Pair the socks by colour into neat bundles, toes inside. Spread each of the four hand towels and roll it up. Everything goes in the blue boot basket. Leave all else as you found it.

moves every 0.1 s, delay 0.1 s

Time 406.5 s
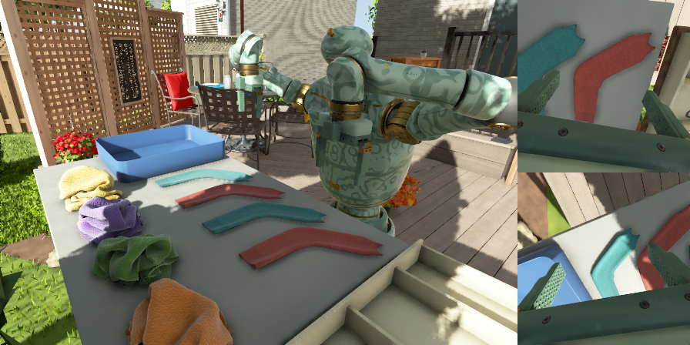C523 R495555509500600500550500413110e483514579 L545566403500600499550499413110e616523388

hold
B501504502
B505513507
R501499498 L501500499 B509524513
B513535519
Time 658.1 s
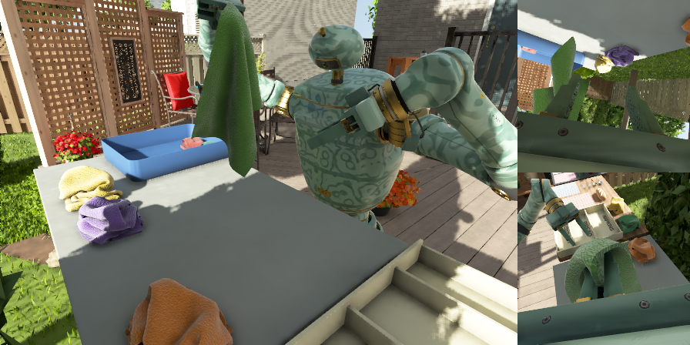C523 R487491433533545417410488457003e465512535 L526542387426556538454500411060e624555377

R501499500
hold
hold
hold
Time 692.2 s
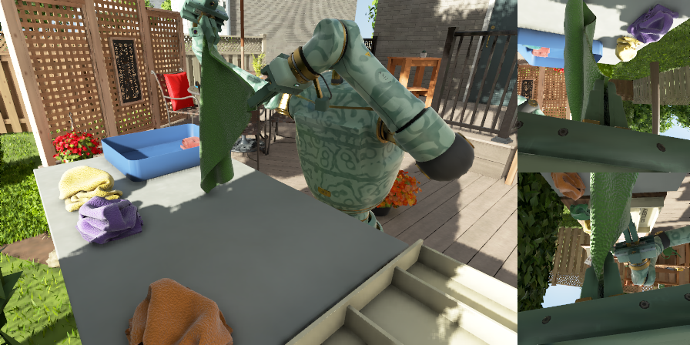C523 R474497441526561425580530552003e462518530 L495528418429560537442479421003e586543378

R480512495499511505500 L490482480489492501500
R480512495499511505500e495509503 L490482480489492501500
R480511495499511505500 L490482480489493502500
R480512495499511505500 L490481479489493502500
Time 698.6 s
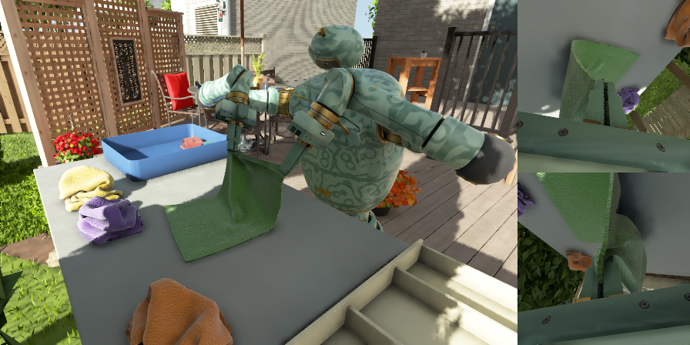C523 R486568445494579439584537540003e454546538 L516568407447585491439456434003e603547375

R516524520508498498500 L522523512501501492500
R516524519508498498500 L522523511501500492500
R516523519508497498500 L523523511501501493500
R516524520508497498500 L523524512501501493500
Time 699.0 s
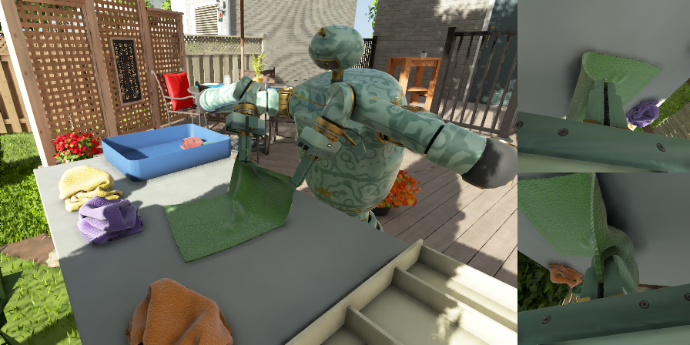C523 R494578451500584445583530547003e454551539 L524578413456589495434464434003e606549374

R516524520509498498500 L522523512501501492500
R516524520509498498500 L521522511501501492500
R516524520508497498500 L522523511501501493500
R515522519507497499500 L521521511500501493500
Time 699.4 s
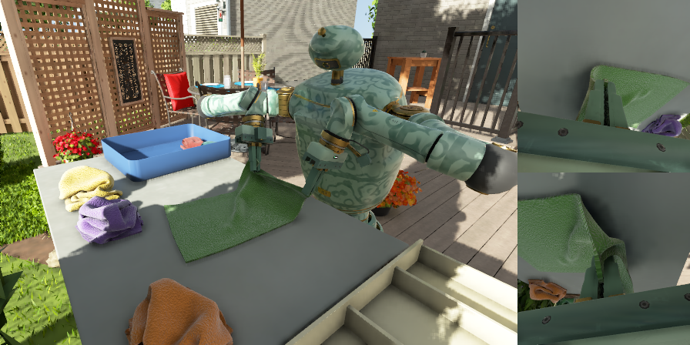C523 R502589458506588452582523552003e454556539 L532588420464593499429472435003e608552374

R509514514506499500500 L515513506
Re500495500 L508504501
hold
hold
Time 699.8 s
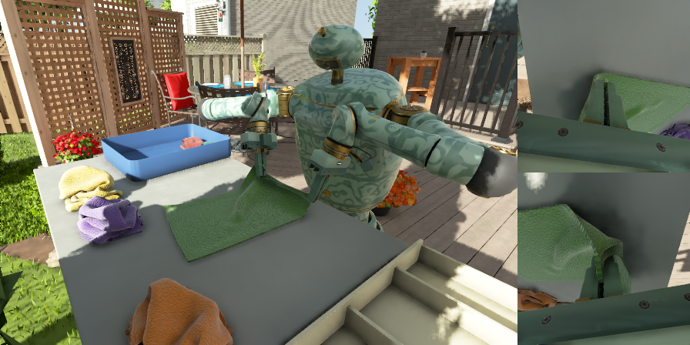C523 R505592460507589455582520553003e454556539 L535592422467594500428474436003e608552375

hold
R504508509506498499500 L508508502502500495500
R511515513509496497500 L514515508505501491500
R513517514510496496500 L516518511506502489500
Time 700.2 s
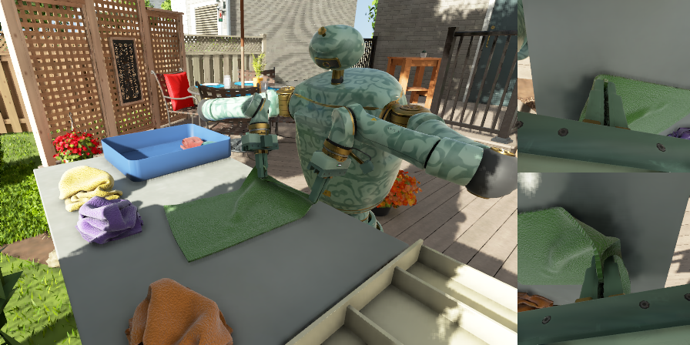C523 R507595462511591459581516557003e454558538 L538595424472596504426481435003e608554375

R513517514510496496500 L515517511506502490500
R512515513508497496500 L514514510505502492500
R510512511506497496500 L513512508504502494500
R509511511506497496500 L513511508503502494500
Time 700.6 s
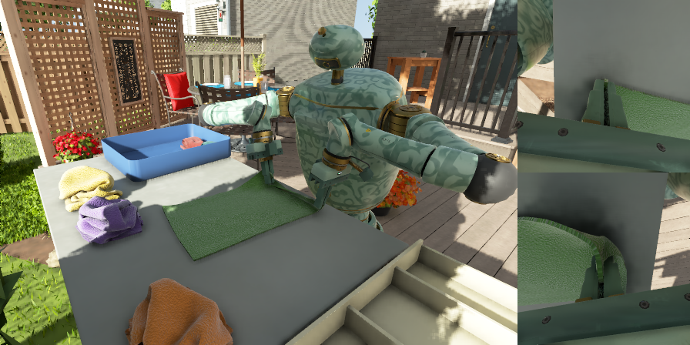C523 R513601466519593468579505561003e455562537 L543602428483598513423495437003e608556375

R508511511505497497500 L512510507503501495500
R505507508504498498500 L508506504
L505502501500501498500
hold
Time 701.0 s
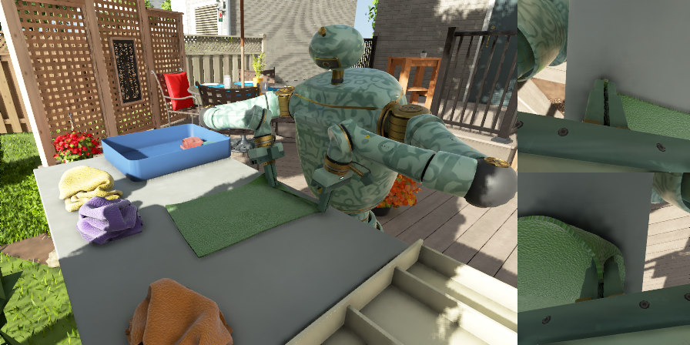C523 R515604468523593472578500563003e455564538 L545605431487598516422500437003e608558375

L502500499500500499500
hold
R500501504502500500510 L503499500500500499510
R502500505 L504498502499500497500
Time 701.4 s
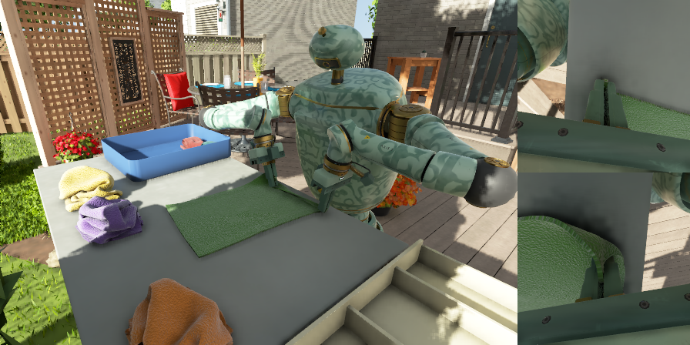C523 R515604468523593472578499563008e455565538 L545604430488598516422501437013e608558375

R505498504501499501518 L505497504499501496513
R506497503 L505496505500501496500
R506496503501500500504 L505495505500501495505
R503490502503501502500 L503490503498501496500
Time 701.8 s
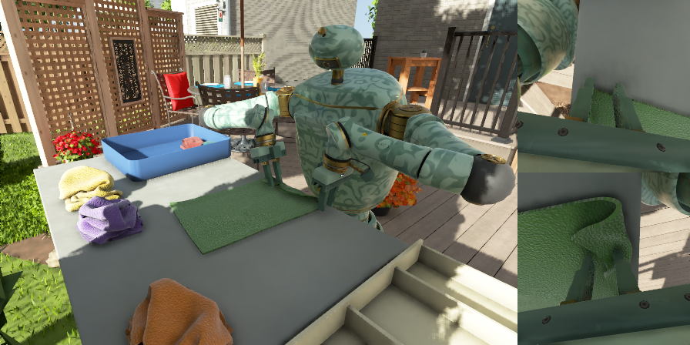C523 R517603470523594473578499563030e455564536 L547603432494599515422505438031e605556375

R500483502506500504505 L501483500496500497504
R499479501507500506500 L501480499496500497500
R499480501507500506505 L501480499496500496505
R499480501507500505500 L501481499496500496500
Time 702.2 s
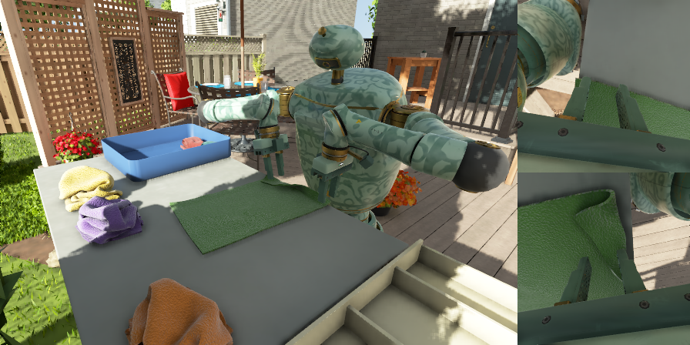C523 R517595470515597482578499563040e456554529 L548595432499600509422505438040e600548375

R499481501507500505500 L501482499496500497500
R500488501 L500489499498500498500
L500496500
hold
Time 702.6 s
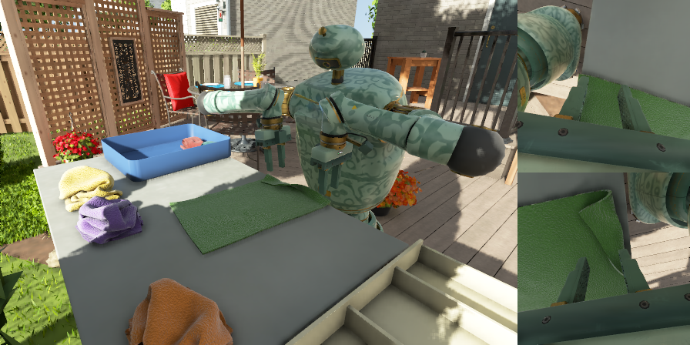C523 R516590471511599488578499562040e457548525 L548590431503600506422506438040e597542376

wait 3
R500500500
hold
R500500500
hold
hold
R501499503502501503500 L498503510499501500500
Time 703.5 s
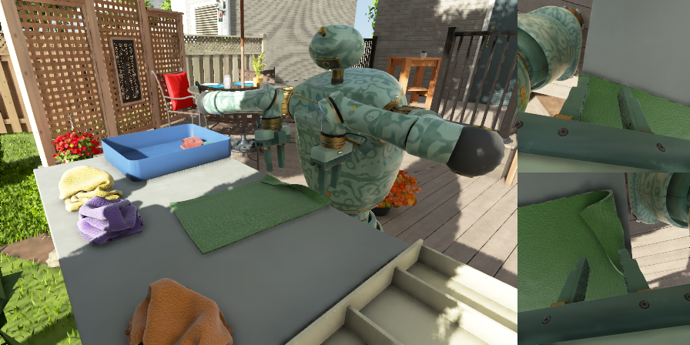C523 R516590470511599488578499562040e457548525 L548590431503600506422506438040e597542376

R502498506503503505500 L496506520499502499500
R503497507502503505500 L496507524500503499500
R504498507502503505500 L495507524500503499500
R504498506503503506500 L495507523500503500500
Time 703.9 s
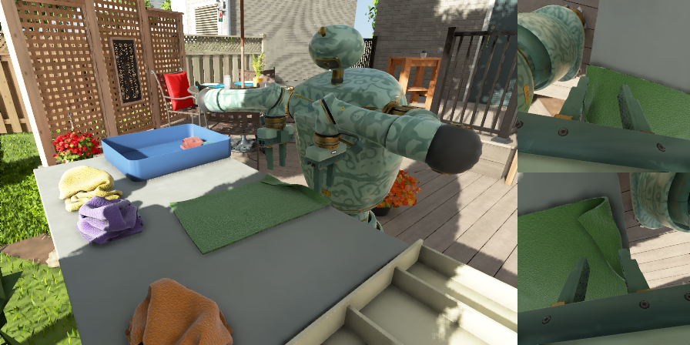C523 R517590473503600491581503559040e458545521 L546593441504600505420506441040e585542378

R503498506503503506500 L495507523500503500500
R503497506503503505500 L496507523499503499500
R503497507503503504500 L496507522
R502498504502501503500 L497509513500501500500
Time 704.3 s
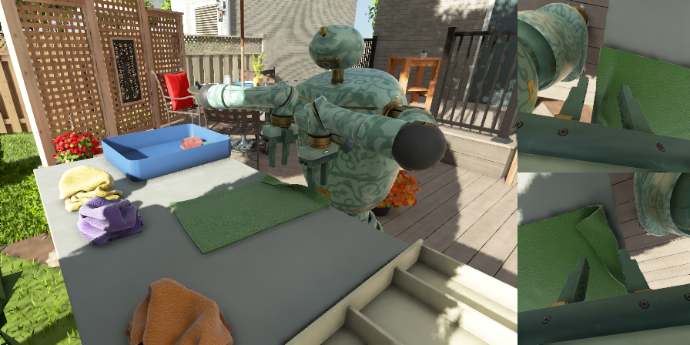C523 R518589476495600496583507555040e460541517 L544597451506600503417507444040e572542383

L499511504
R501500500500500500500 L501512500
L501512500
L500512501
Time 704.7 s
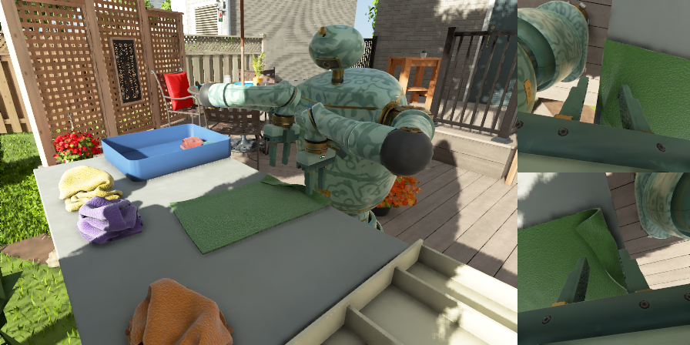C523 R518589476494600497583507555040e461540516 L543602452506600504417507444040e571547383

L500511500500500500493
L499507499
L498502499500500501493
L497500498
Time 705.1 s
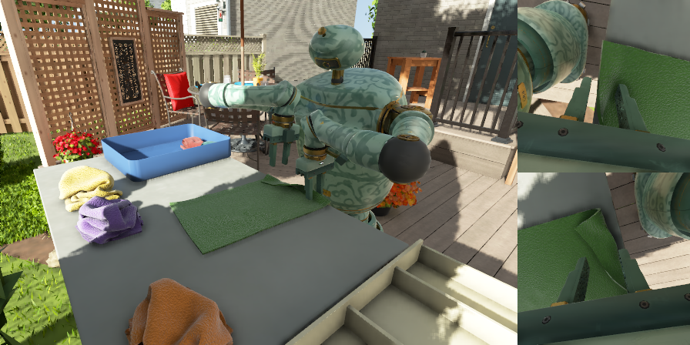C523 R518589476494600497583507555040e461540516 L543606451505600504417507444027e571550383

L498500498499500501494
L498500498
L497500499500500500492e500504500
L497500499500500500493e500505499
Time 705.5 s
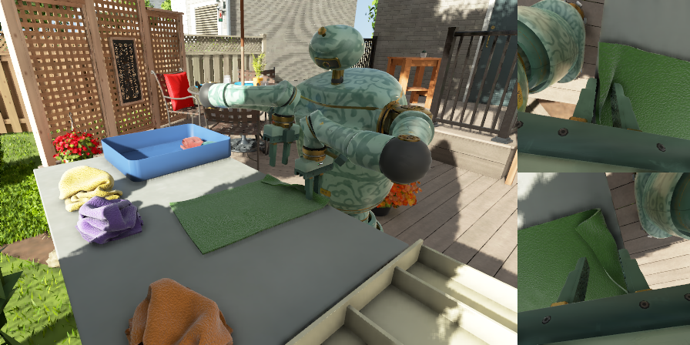C523 R518589476494600497583507555040e461540516 L541606450505600503417506444014e571550383

Re500495501 L498500498500500501495
L498500498
L498499499499500500494
L498499499
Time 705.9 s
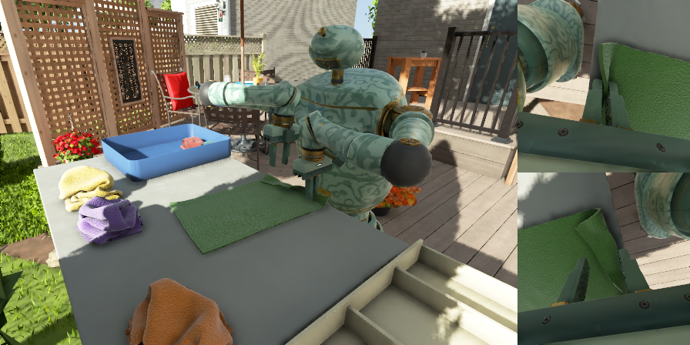C523 R518589476494600497583507555040e461539516 L540606450504600503417505444005e571551383

L498500499500500500500
L499500499
hold
hold
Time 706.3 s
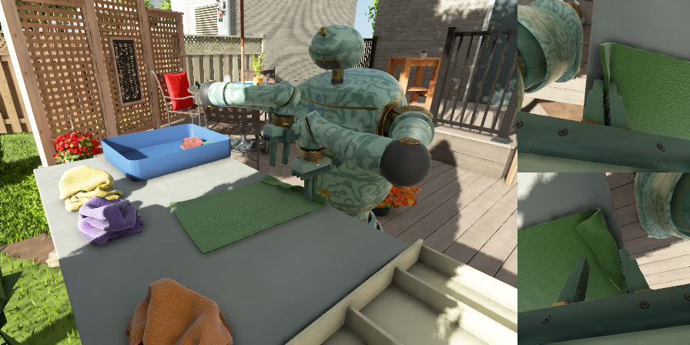C523 R518589476494600497583507555040e461539516 L540606449504600503417505444005e572551383

L498496499502501497500
L497493498504501494500
L496492497504500494500
L495492497505500494500
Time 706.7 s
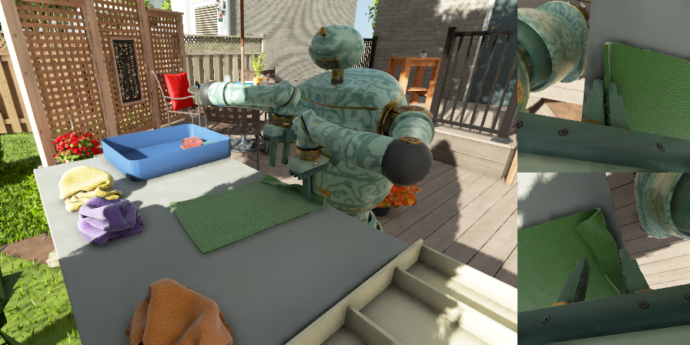C523 R518589476494600497583507555040e461539516 L538604448511599507417513445005e572550382

L493494496506500492500
L490497494506500491500
L489498493506500491500
L490499493506500491500
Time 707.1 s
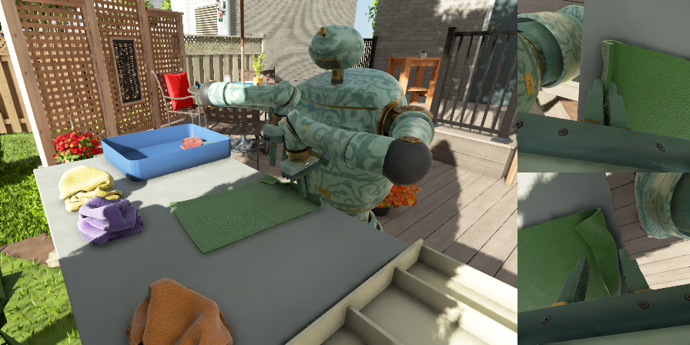C523 R518589476494600497583507555040e461539516 L534602446524596516420529447005e571550383

L492501495506500492500
L494503496505500492500
L495504496504500493500
L494504497505500493505
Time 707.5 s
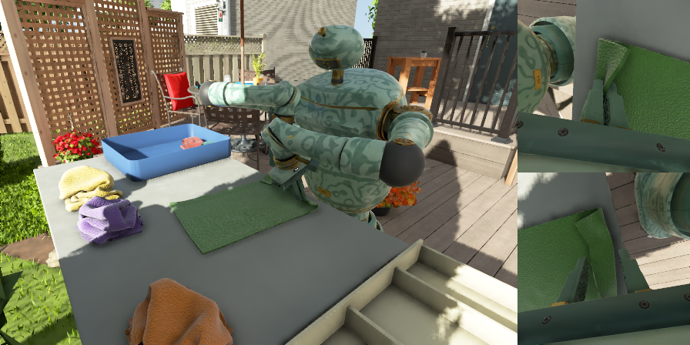C523 R518589476494600497583507555040e461539516 L531603443536590524424543450005e569552384

L495502497
L495499497500500499511
L495497497
L495497497500500500509
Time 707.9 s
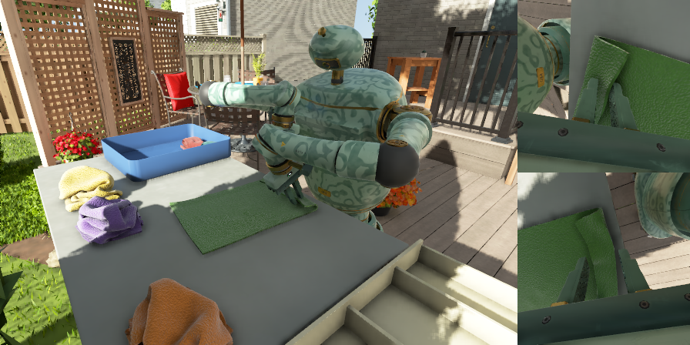C523 R518589476494600497583507555040e461539516 L528603442539588526426547452017e567552385

L495498497
L495498496499500501504
L492497494497500504500
L489495493496500507503
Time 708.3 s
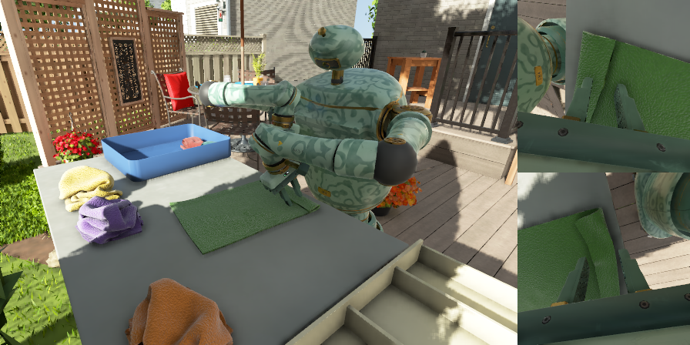C523 R518589476494600497583507555040e461539516 L526602440537590524425545451030e566551385

L495492497494500509500
L504489503493500511503
L509487506492500511500
L510487506492499511504
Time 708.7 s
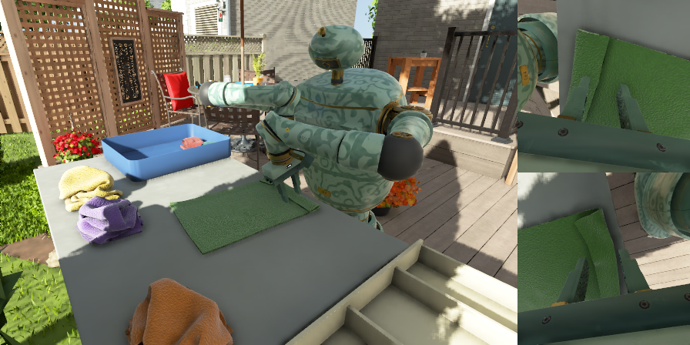C523 R518589476494600497583507555040e461539516 L526598440523596515420527447036e569547384

L509488506493500511500e507492497
L508488505493500510500
L505492503496500506500
L502497502499500502500
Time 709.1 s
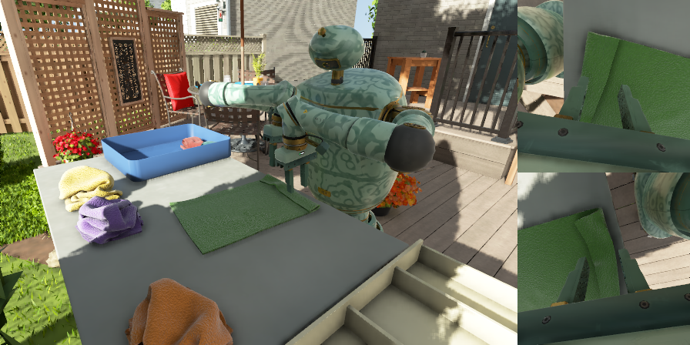C523 R518589476494600497583507555040e461539516 L529593442509599506417511445040e572543383

hold
hold
R501508500497497499500 L506505503497500505500
R501517499493493499500 L511510505495500510500
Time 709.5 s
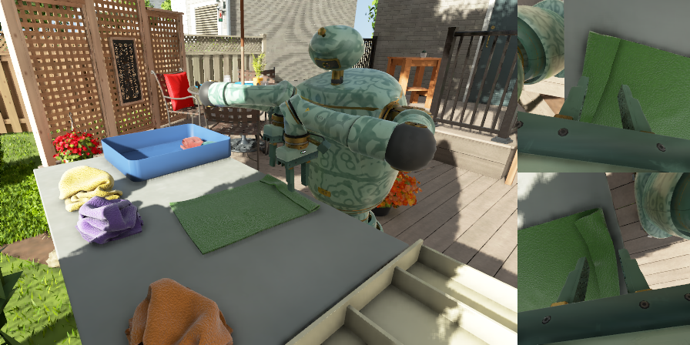C523 R518590476495600495582507557040e460540517 L530594442505600504417507445040e572543383

R501520499492492498500 L512512507494500512500
R500519499493493498500 L511512506494500512500
R500517500495496499500 L507513504497500507500
R501516501 L503514502
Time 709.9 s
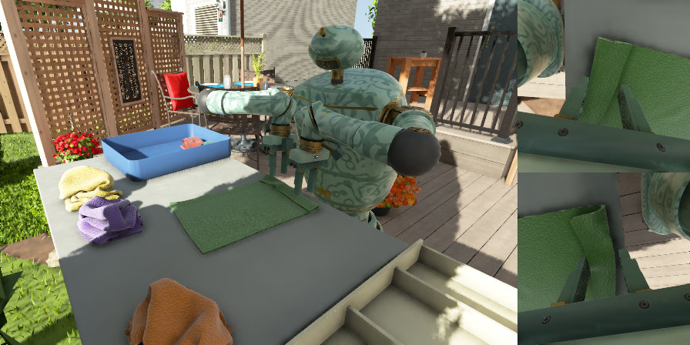C523 R519599475498599484576512563040e458548521 L534600445490599497417490445040e574546382

R501515500 L501515501
R500514501 L501513500
R500508501 L501507500
hold
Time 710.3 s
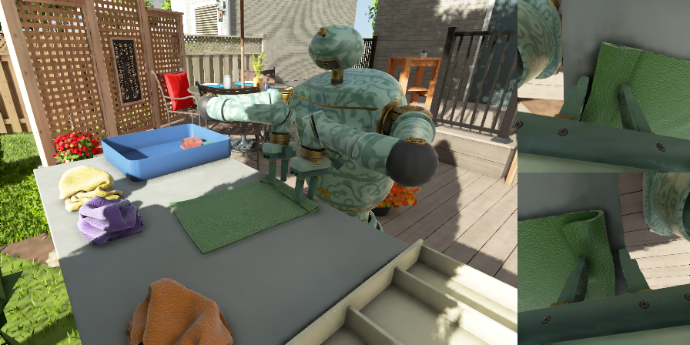C523 R519605475498599484576512563040e458551522 L534606445490599497417490445040e574551381

hold
hold
R500500500 L500501501
hold
R500501500501499500500 L500501501
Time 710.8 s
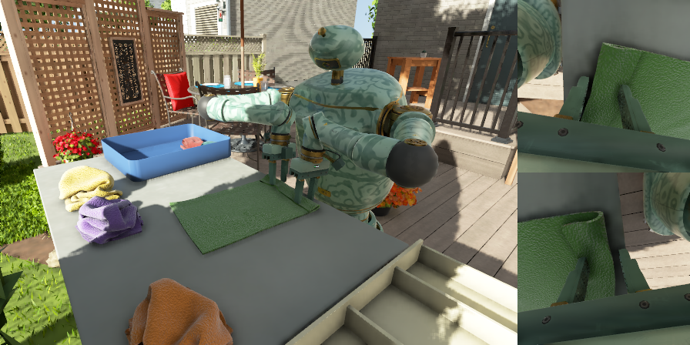C523 R519605475498599484576512563040e458551522 L534606445490599497417490445040e574551382

R500501500501499500495 L500501500500500501495
R500501499 L500501500
R499501499500500500495 L499501499500500500495
R498501499 L498501499
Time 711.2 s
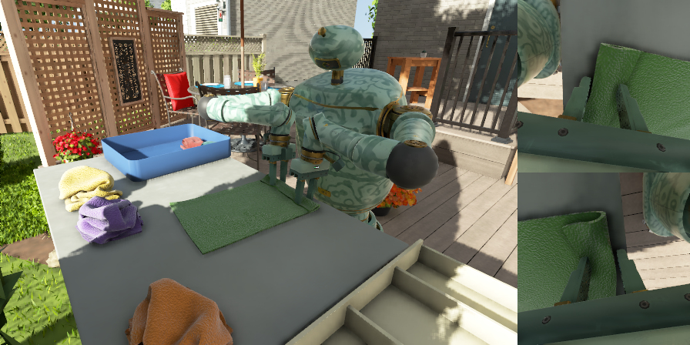C523 R518605475498599485576511564030e458552521 L534606445489599497417489445030e574552381

R498500499500500500495 L498501499500500500495
R498500499 L498500498
R498501499500500501495 L498500498500500500495
R497501499 L497501498
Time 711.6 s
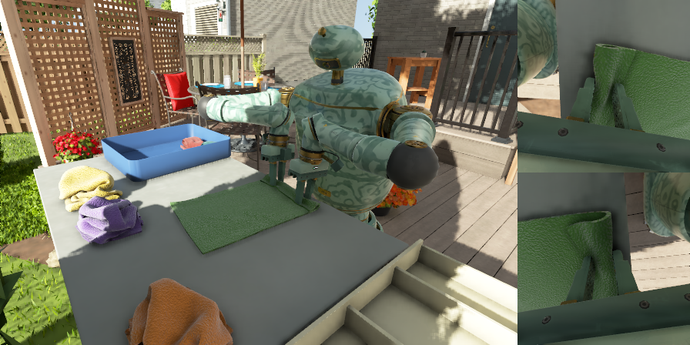C523 R517606474498599485576512564021e458552522 L533606444489599497417489445021e574552381

R497500499500500500495 L497501499500500500494
R498500499 L497500499
R498501498500500500492 L498501498500500500492
R498501498 L498501498
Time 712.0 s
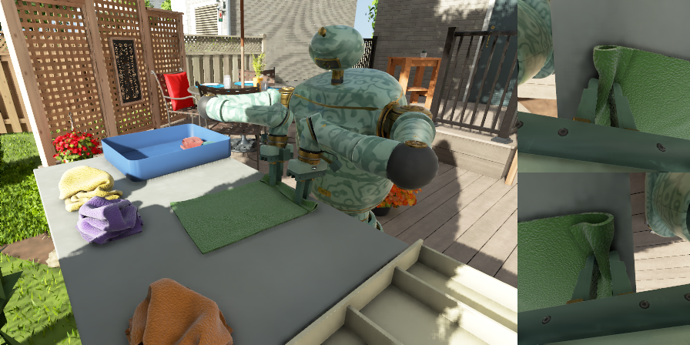C523 R516605474498599485576512564012e457551522 L532606444489599497417490445013e574552381

R498501499500500500494 L497501498500500500494
R497501499500500500494 L497501498499500500494
R497501498500500500495 L498501499500499500495
R499501499500500500495 L499501499500499500495
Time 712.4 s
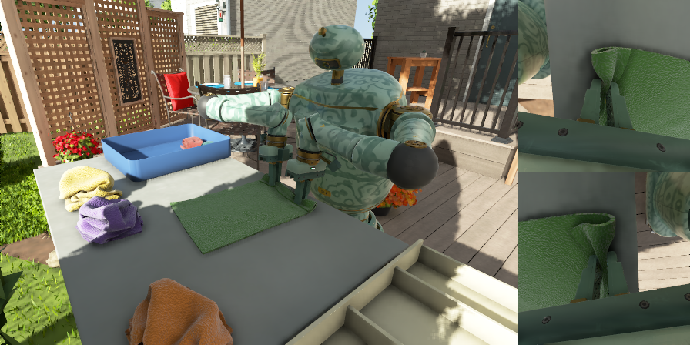C523 R515605473498599485576512564011e457551523 L531606443489599497417489445009e574552381

R500501500500500500495 L499501499
hold
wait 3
R499492499504500493500 L498492499505500494500
R497484497508499487500 L496484497509501488500
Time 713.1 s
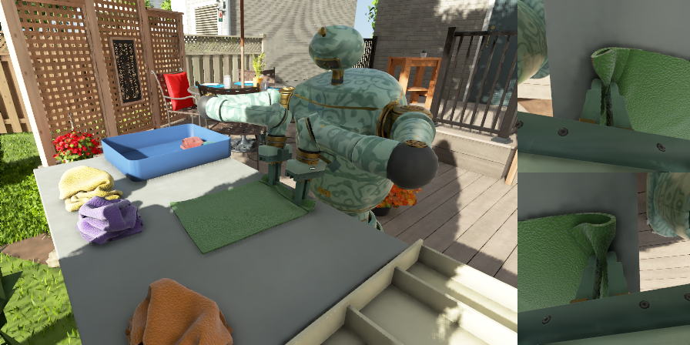C523 R515605473499599485576510564010e457552524 L531606443491600498417491445008e574551381

R494486496509499486500 L494486496510501486500
R492491495508499487500 L492491495509500488500
R491493494507498488500 L491493494508500489500
R491495494507498489500 L491494494507501489500
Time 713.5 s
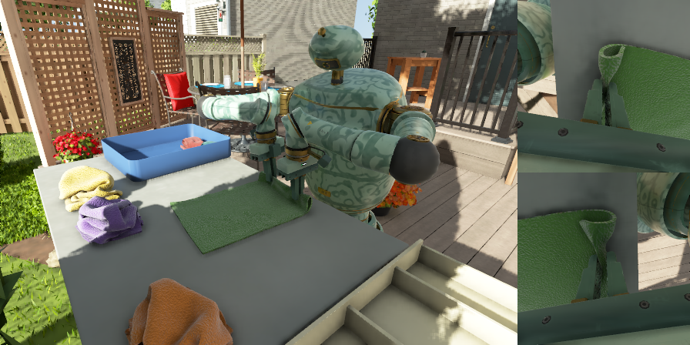C523 R512600471519598498574486565010e456553528 L528601441510599512417515446006e573549382

R491498494507499490500 L491497494507501489500
R491501495506499491500 L491501494506500490490
R491503495506499491500 L491503494506500491500
R491504495506499491500 L492503494506500491500
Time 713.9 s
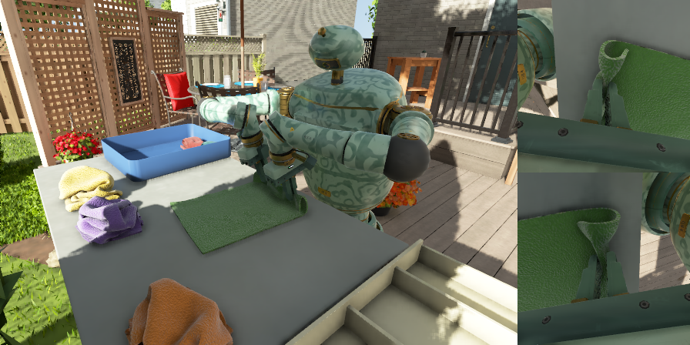C523 R508599468534593509569468565010e456555527 L523600438526594521421534449005e569549384

R493506496505499492500 L494505495505500492500
R495508497505499493510 L495508496505500493510
R496504497503499496500 L495505497503500496507
R495500497 L496500497501500498517
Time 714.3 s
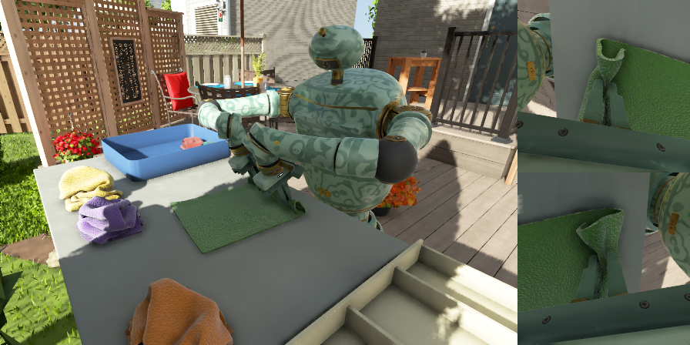C523 R505602466545588517563455563020e457557525 L520603436537588529425547452005e565551386

R496498498 L496497498
R496497497500500501512 L496497497499500500527
R495497497 L495498497
R495497497500500501504 L495497497500500501504
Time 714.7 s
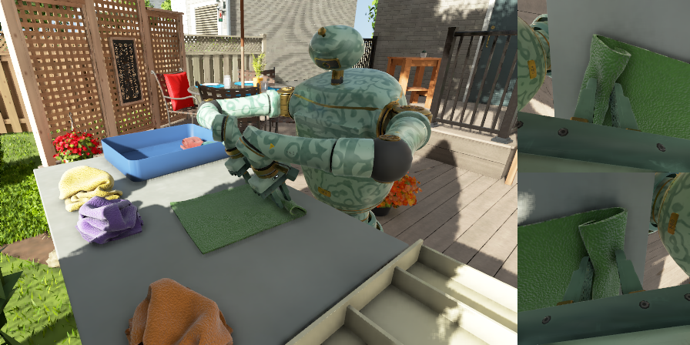C523 R503601465545588517563455563032e457555524 L518602434538588529426547452032e564550387

R493493496497501504500 L493493496497500505500
R493489495493502509500 L493489495493500510500
R500490500491502513500 L500490500491499513500
R508493505491502514504 L508493505491499514504
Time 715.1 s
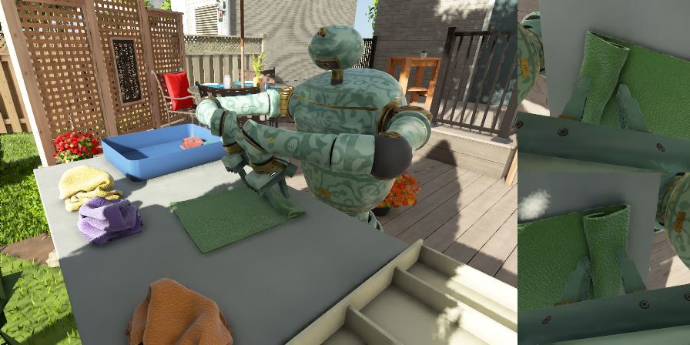C523 R500598463537592510568466564036e456552526 L515599432528593523422536449036e566548386

R511493506491502514500 L511494507491500514500
R510493506491502513500 L511493508491500513500e513498493
R511493507491502513500 L511493508491499513500
R510493507492501513500 L510494507492499513500
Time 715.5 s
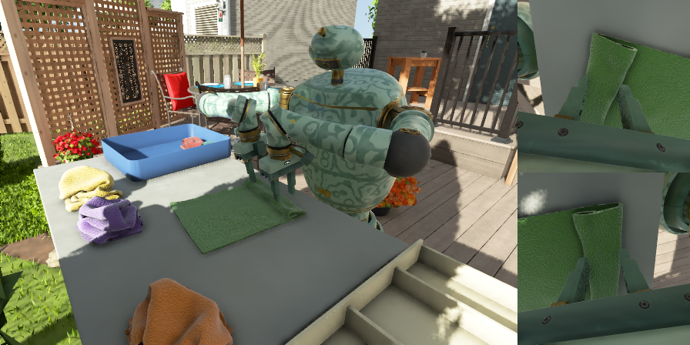C523 R504595466517599496575490565040e456548528 L520596436508599509417511446040e572546382

R506496504495501508500 L506496504495500508500
R503499502498500502503
hold
R500499500 L501500501
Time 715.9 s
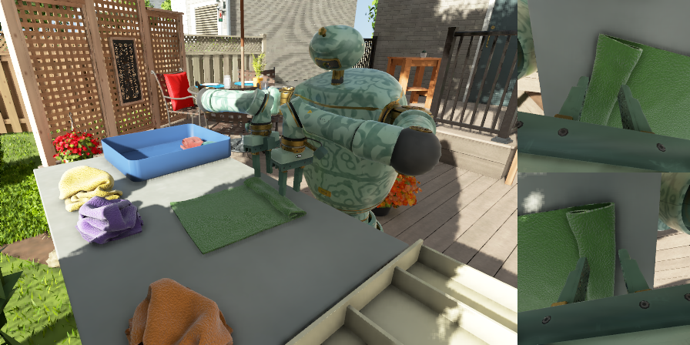C523 R506594467507599489576502565043e456546528 L522595437498600503417500445040e574545382

hold
hold
hold
R502505502499503504500 L500505501497500503500
